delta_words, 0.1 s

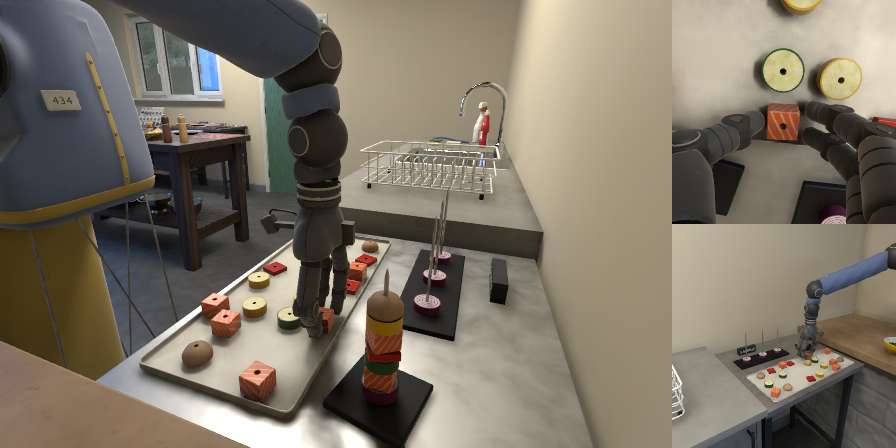R -20 310 461, 1 100 2, 28 -2 96, 40, tips 0 -32 176, 15 31 178, -15 31 178. Camera 340, 0 34 94, 100 -1 0

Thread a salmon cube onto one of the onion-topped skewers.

R right 0 close 4t500503500i500497500m500496500
